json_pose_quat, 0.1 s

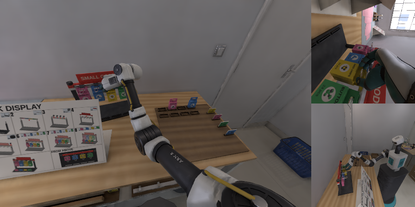R 731 -108 200, 75 -1 -66, 1 100 0, 30, tips 15 24 124, 23 69 125, 6 69 125, -10 40 66, -21 39 60. Base. Head -31 33. Camera 129 -48 539, 65 -43 -62, -51 -86 6
{"arm": {"position": [0.731, -0.108, 0.200], "rotation": [0.415, 0.006, 0.910, -0.003], "gripper": 0.030, "thumb": [0.015, 0.024, 0.124], "index": [0.023, 0.069, 0.125], "middle": [0.006, 0.069, 0.125], "ring": [-0.010, 0.040, 0.066], "little": [-0.021, 0.039, 0.060]}, "base": [0.000, 0.000, 0.000], "head": [-0.538, 0.568]}

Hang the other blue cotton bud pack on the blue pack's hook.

{"arm": {"position": [0.731, -0.108, 0.202], "rotation": [0.415, 0.007, 0.910, -0.004], "gripper": 0.029, "thumb": [0.015, 0.025, 0.124], "ring": [-0.010, 0.040, 0.065]}}
